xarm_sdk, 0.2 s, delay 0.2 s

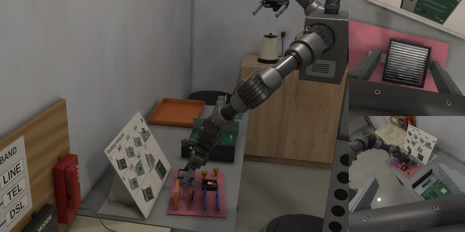R 331 25 668, 26 83 -50, 95 -30 -1, 110. L 492 540 39, 43 17 -88, 36 -93 0, 90. Base. Camera -127 1975 893, 40 -85 -35, -90 -43 1
right.set_servo_cartesian([331.1, 25.2, 667.7, -179.1, -60.0, 71.6])
right.set_gripper_position(850)
left.set_servo_cartesian([491.8, 539.7, 38.6, -179.7, -27.8, 20.8])
left.set_gripper_position(695)
base.move(0.0, 0.0, 0.0)

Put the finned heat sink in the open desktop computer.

right.set_servo_cartesian([331.3, 25.3, 667.7, -179.0, -60.1, 71.6])
left.set_servo_cartesian([492.0, 539.4, 38.3, -179.7, -27.8, 20.8])
left.set_gripper_position(461)
base.move(0.1, 0.0, 0.0)
